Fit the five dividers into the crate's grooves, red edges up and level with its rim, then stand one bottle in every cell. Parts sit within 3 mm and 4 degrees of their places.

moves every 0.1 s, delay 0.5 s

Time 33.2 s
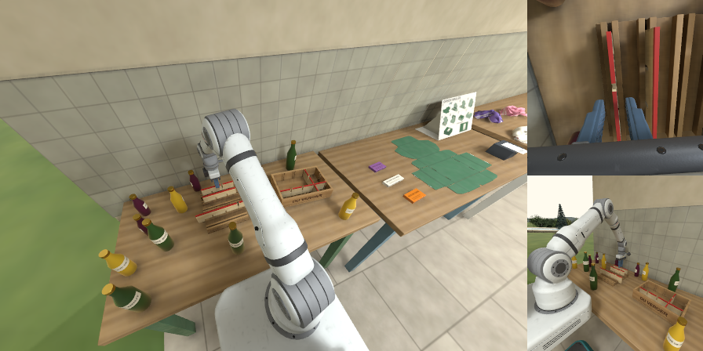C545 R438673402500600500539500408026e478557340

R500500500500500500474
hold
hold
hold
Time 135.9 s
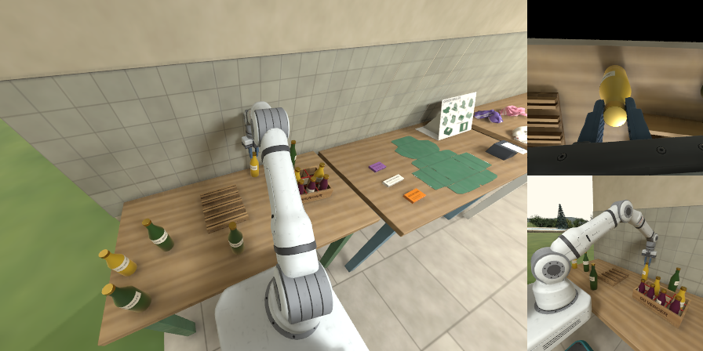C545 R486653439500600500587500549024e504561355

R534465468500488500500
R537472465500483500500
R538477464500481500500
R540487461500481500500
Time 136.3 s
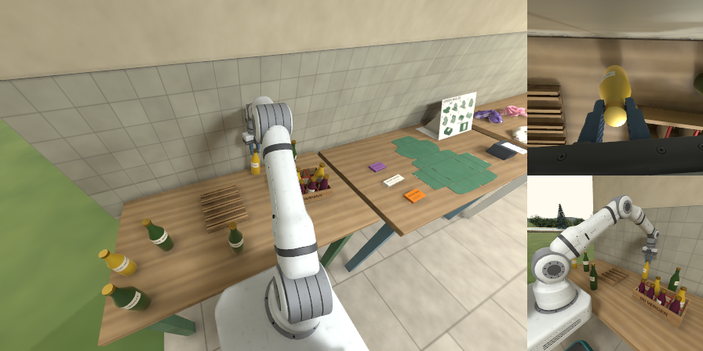C545 R489645437500600500587500549024e506557352

R541495460500481500500
R540500460499482499500
R537502464499484499500
R529505472500489500500
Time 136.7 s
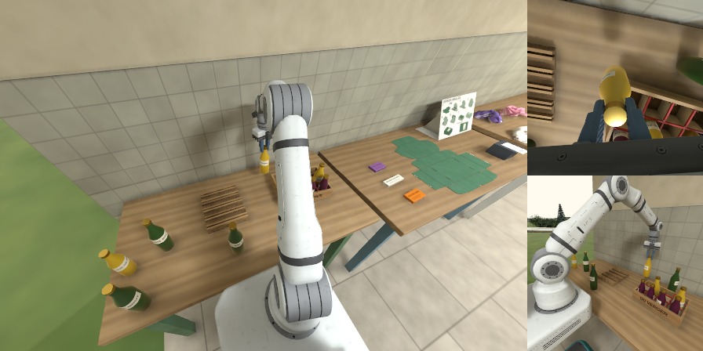C545 R501633426500600500579500561024e513541339

R519507482500495500500
R509504491
R503501497
hold
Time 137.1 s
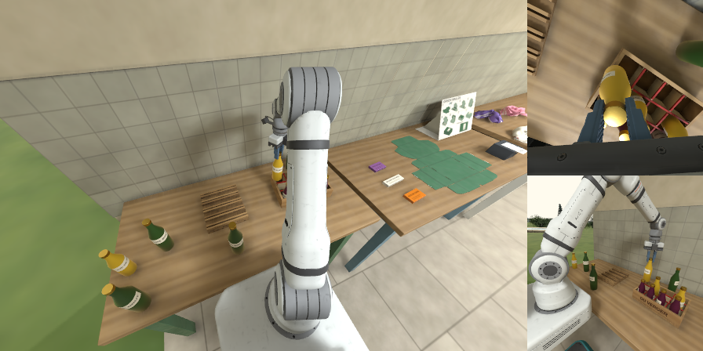C545 R519630408500600500557500582024e520530326

hold
R500503500
R499508500
R500511500
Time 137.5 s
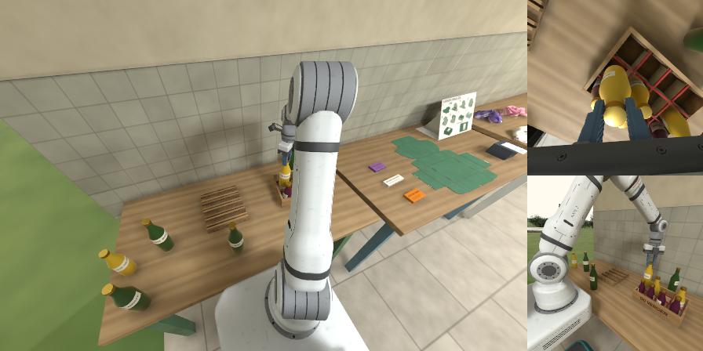C545 R526633401500600500551500586024e524527321

R500512500
R500515500
R500518500
R500521499
R500522499
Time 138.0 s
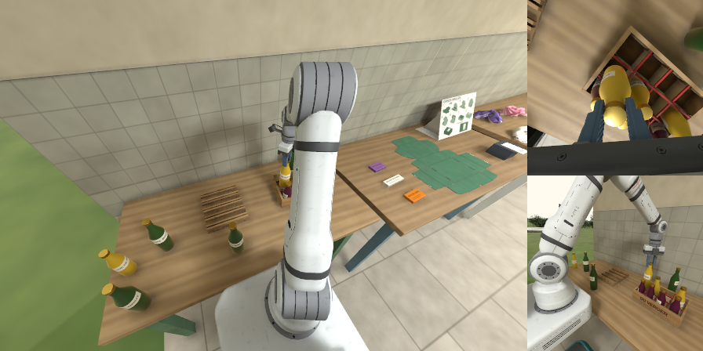C545 R526634401500600500551500586024e524528322

R500521499
R500517500
R500510500
R500504499
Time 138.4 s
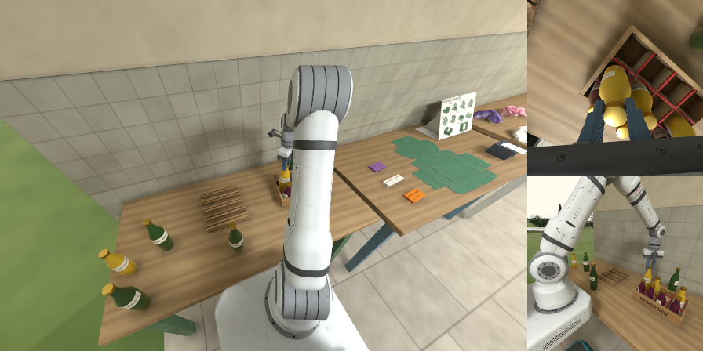C545 R526641402500600500551500586024e524530325

hold
hold
R500500500500500500522
hold
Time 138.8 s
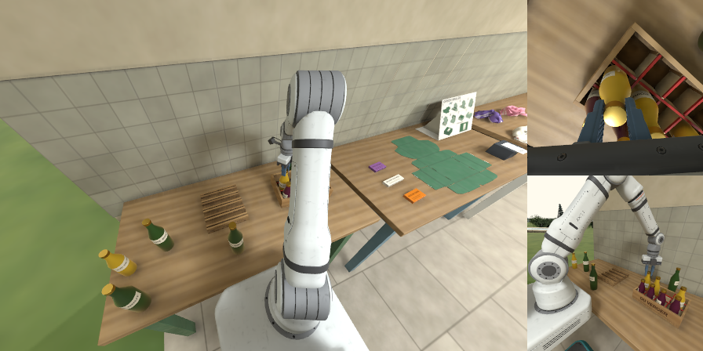C545 R526650402500600500551500586024e524533330

hold
hold
hold
hold
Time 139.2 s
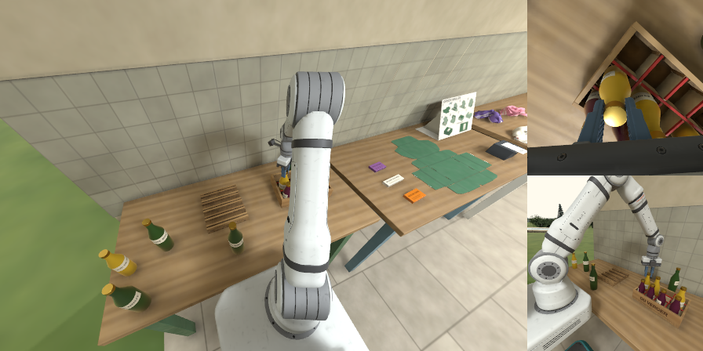C545 R526652401500600500551500586024e524533331

hold
hold
R500490500
R499479499
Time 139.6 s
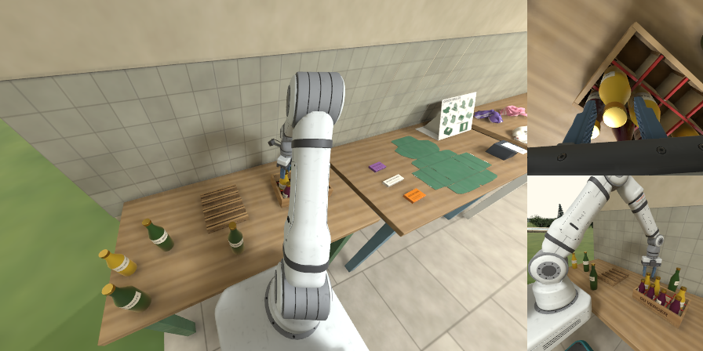C545 R526652402500600500551500586046e524533331

R492471495
R482469489
R469472481
R458478474
R453484470
R451488470
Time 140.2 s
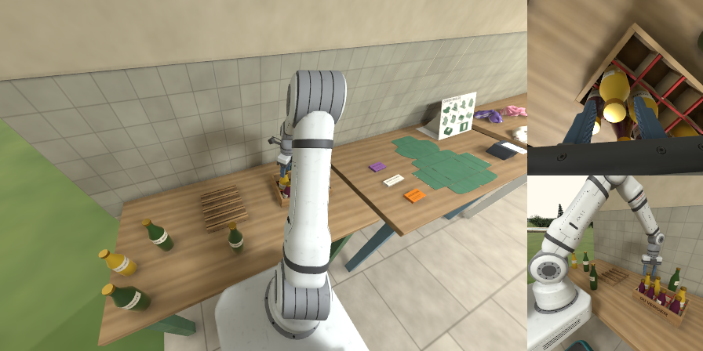C545 R526648401500600500551500586046e524532328

R451492471500500501500
R450494470
R450494470
R450495470
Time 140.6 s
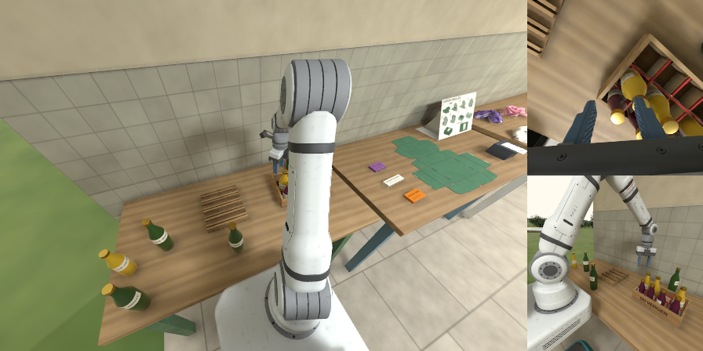C545 R517638396500600500551499586046e519526318

R451495470
R451495470
R450495469
R450495470
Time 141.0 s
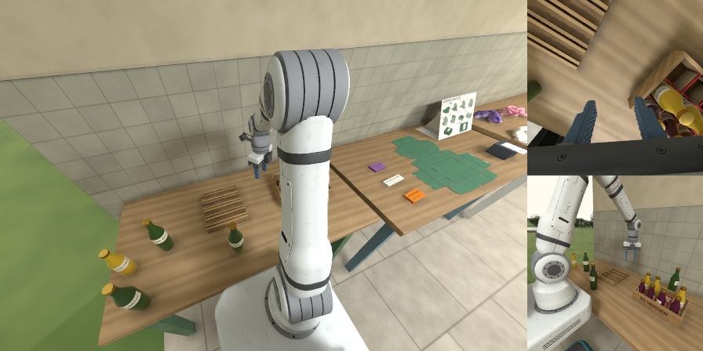C545 R494633382500600501551499586046e513521308

R450495470
R450496471
R450496470
R450497470
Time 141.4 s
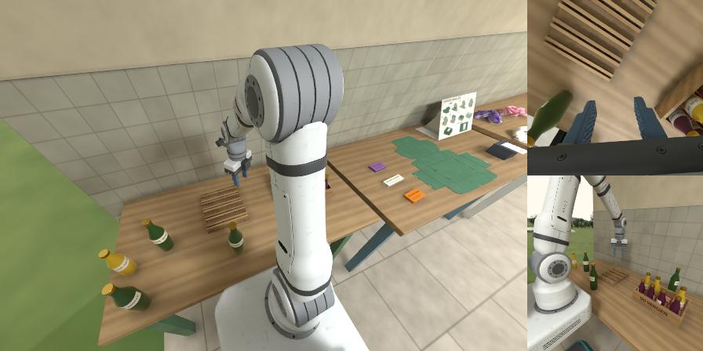C545 R477631371500600501551499586046e508519300

R449498470
R449500470
R449501471
R450503470
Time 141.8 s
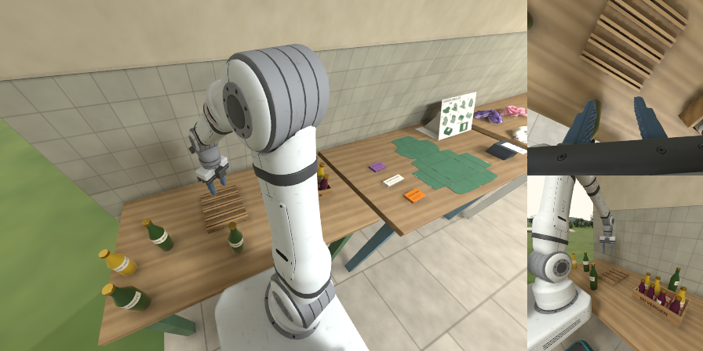C545 R453629357500600501551499586046e502519296

R450504470
R450506470
R450508471
R451509471
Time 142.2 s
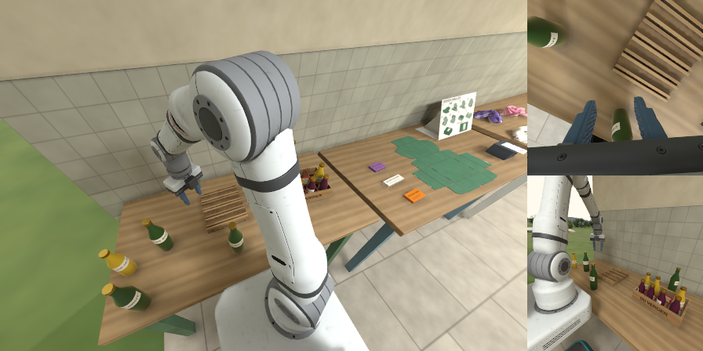C545 R433628344500600501551499586046e494521294

R451510471
R451511470
R451513470
R452514471
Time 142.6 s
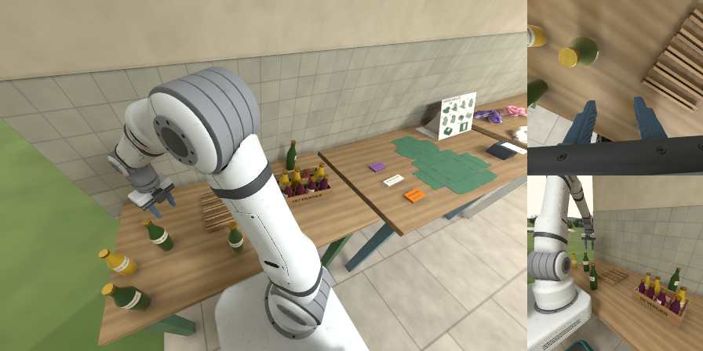C545 R412629331500600501551499586046e483525293

R453515472
R456515474
R466514479
R478512486
